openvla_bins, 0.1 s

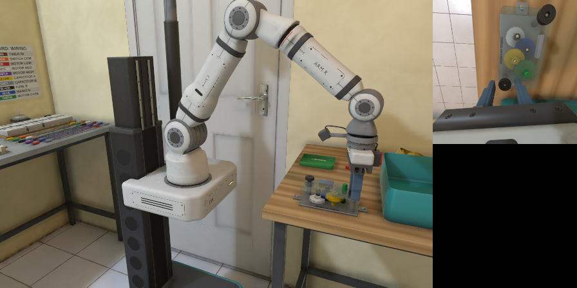R 354 121 779, 1 95 30, 31 -29 91, 38. Base. Camera 1236, -2 -96 -29

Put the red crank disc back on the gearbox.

128 124 128 128 121 126 89 128 128 128
